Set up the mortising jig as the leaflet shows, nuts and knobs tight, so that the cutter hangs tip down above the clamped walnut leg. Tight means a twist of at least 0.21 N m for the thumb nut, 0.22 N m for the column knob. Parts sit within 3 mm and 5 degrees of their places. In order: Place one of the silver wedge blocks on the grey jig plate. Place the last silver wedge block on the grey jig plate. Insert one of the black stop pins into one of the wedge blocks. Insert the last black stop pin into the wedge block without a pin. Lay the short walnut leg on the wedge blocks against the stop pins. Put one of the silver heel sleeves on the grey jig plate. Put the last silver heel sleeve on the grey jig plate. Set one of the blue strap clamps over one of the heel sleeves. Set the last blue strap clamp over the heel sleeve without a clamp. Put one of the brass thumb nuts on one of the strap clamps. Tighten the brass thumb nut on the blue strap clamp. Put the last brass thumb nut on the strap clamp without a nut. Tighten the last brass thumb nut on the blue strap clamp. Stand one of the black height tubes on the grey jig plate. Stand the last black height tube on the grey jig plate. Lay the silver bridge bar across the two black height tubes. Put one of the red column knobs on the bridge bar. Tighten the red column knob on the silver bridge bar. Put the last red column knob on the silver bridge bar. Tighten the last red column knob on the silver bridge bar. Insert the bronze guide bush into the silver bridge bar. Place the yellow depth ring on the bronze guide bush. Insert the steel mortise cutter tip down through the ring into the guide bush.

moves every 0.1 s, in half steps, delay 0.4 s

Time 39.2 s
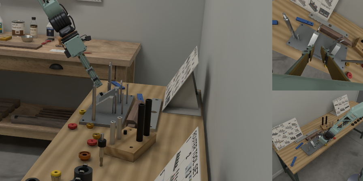C518 R460644730554584493516482403031e347480711

R518494450498496509500
R520492446498496509500
R522494443498496509500
R522494440498496509500
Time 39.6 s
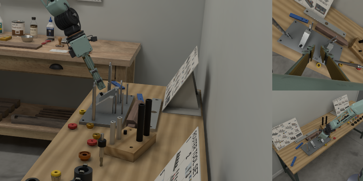C518 R465643718548588494521482404028e349480704

R525494433497494510500
R529492420497492513500
R534492411498492514500
R538492399497492516500
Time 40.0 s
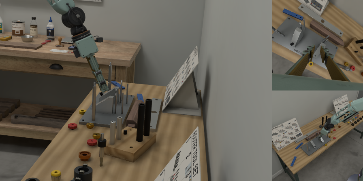C518 R470642706542591495525483405028e352481698

R543490387497492519500
R545490381497490519500
R547490380497490519500
R544492380497490519500
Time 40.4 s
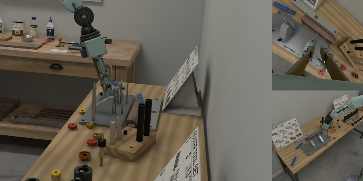C518 R476640688532595497533486407028e357483689

R544492380497490519500
R544492383497490516500
R542498389497490516500
R533520408497492513500
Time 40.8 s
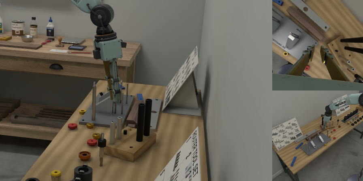C518 R486637662517598499542492410028e370491677

R527546431497494510500
R516560459
R508564481
R501548496496500499500
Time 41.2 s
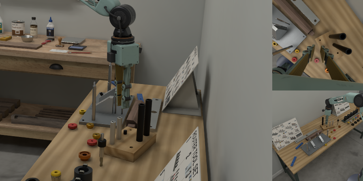C518 R495636637504600501550499413028e384503663

R500530500
R499512502
hold
hold
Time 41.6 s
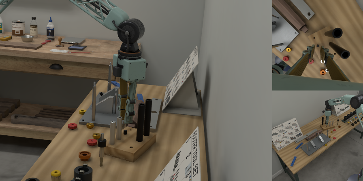C518 R498648629500600501552501414028e395513656

hold
R503510500
R503522500
R500534500
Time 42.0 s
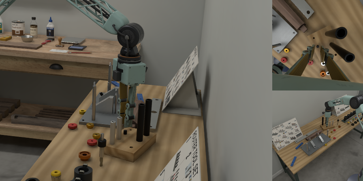C518 R498651630500600500552500415028e396514656

R500538500
R500532500
R500522500
hold
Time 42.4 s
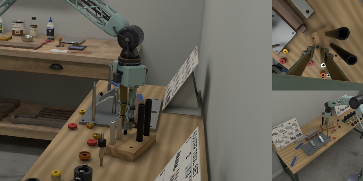C518 R498654630500600500552500414028e396515656

hold
hold
R500500500500500500472
hold
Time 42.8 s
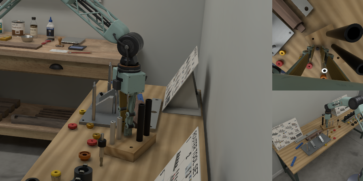C518 R498660630500600500552500414028e399518655

hold
hold
hold
hold
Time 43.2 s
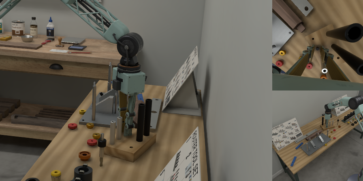C518 R498660630500600500552500414024e399518655

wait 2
R500488500
R500472500
R499448502
R497430503500500500500
R490408515500500497500
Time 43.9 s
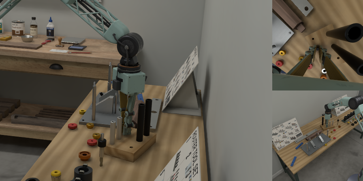C518 R498660630500600500552500414012e399518655

R481396529500500494500
R466400550499502489500
R455418566499502486500
R444436579499502483500
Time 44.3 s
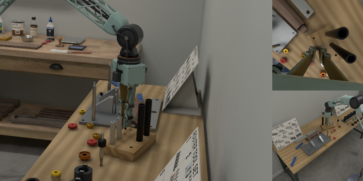C518 R498650630501600500552500414012e395513657

R441452586498502480500
R437460593500502479500
R433460598501502480500
R433460598501502480500
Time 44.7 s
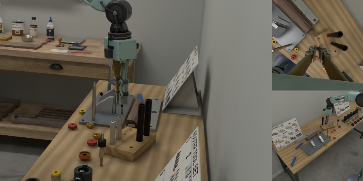C518 R491629640510599499551494414012e377497665

R434462596501502480500
R434462596501500480500
R434464596501500480500
R438468592503502481500
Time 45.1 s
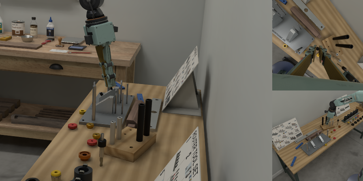C518 R477620660527596496547483413012e352481677

R443474583501500483500
R452490569500500487500
R464506556503500490500
R475518545504500493500
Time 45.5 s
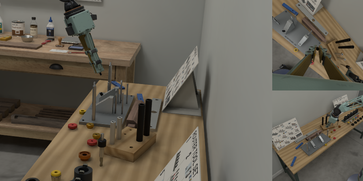C518 R463611682544589493541473413012e326471686

R482528534502500494500
R489536525501500496500
R495542519500500497500
R495544512
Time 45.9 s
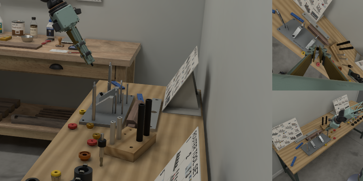C518 R452608697555583492536468412012e311468690

R499546507501500498500
R500546506501498498500
R502548504
R504546501
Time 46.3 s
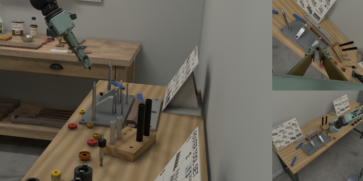C518 R449615704559581493535467412012e313468692

R504548498
R504548498
R504548498
R506554500
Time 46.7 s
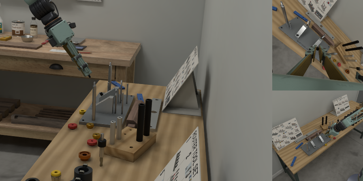C518 R449625705560580493535466412012e321470694

R506560500
R506558500
R503550500
R504538501
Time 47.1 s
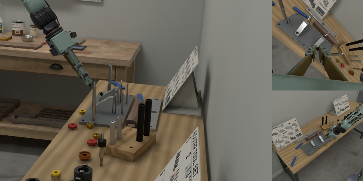C518 R450636705560580493535467412012e331473696

R508526499
R510518498
R510510498
R506506500
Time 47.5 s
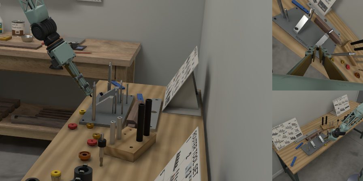C518 R451649704560580493535467412012e344478698

hold
R500500500
hold
hold
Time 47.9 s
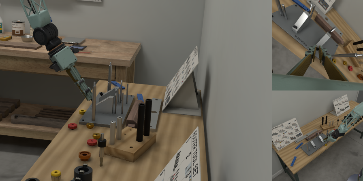C518 R453653704560580493535467412012e350480699

R506508500
R511514496
R514518496
R513514498
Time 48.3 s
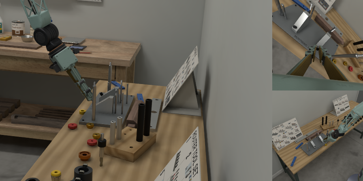C518 R453653704560580493535467412012e350481699

R511514499
R511514499
R510512501
R508510499
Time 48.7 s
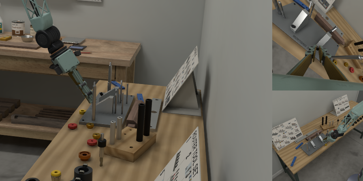C518 R455656704559580493535467412012e354482699

R504506498
hold
hold
R503504500500500500515
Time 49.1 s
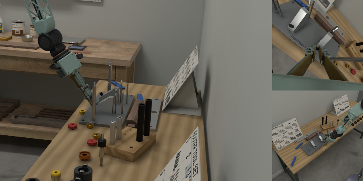C518 R458659704559580493535467412012e358484700

R502504501500500500513
hold
hold
hold
hold
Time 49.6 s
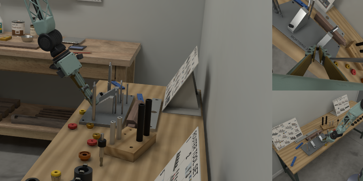C518 R458659704560580493535467412012e359485700

R498496499
R492488501
R486480501
R487478502
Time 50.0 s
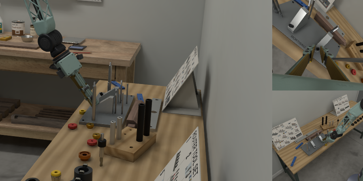C518 R458660704560580493535466412026e359485700

R492470501
R493456499497498503500
R497446497497496503500
R506448500496494505500
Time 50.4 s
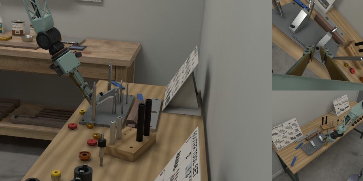C518 R456657704560580493535466412026e356483700

R515452497493492502500
R531448497484488494500
R548444493475486487535
R553456493472486490500
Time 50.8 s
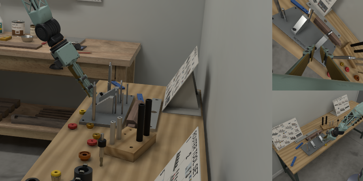C518 R455647704559581493537466414026e346479698

R549468492476486498500
R548476493479486503500
R546480492481488504500
R545482493482486506500
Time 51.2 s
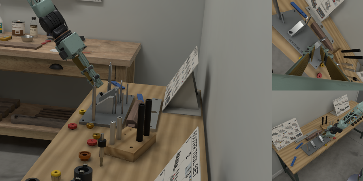C518 R463635703563577488543453423026e340476697

R544480495484484507500
R543480492485486508500
R543482492485486508500
R541482492484486507500
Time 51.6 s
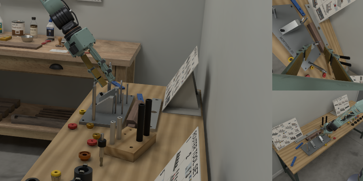C518 R473631701562577483553444436061e343478699

R539482494481490510500
R536486494479492516500
R535488493478492520500
R535486493481492523500
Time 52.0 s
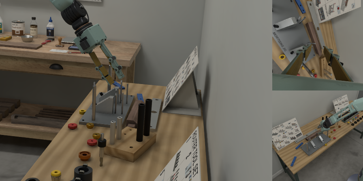C518 R483627699558579481563442449061e348480699

R535490496484492526500
R534492494488492529500
R534496494499490533500
R534502494506488534500
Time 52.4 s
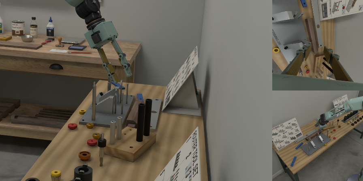C518 R490624698548583473575445463061e355483701

R531506495517486533500
R531510495528486532500
R533518491534484531500
R539544494529482527500
